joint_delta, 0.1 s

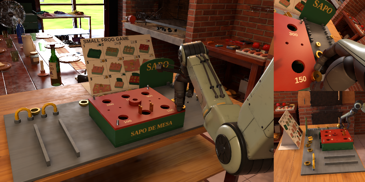R joints 7 17 97 -12 -79 18, 677 -100 112, 0 0 -100, 89 -45 0, 30, tips 20 31 149, 30 80 150, 8 80 149, -13 49 79. Torso joints 830. Base. Camera -85 308 522, 88 -27 -39, -28 -96 3

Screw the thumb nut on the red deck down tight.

R500500500501500501499t500502500i500499500m500500500r500500499 B500500500
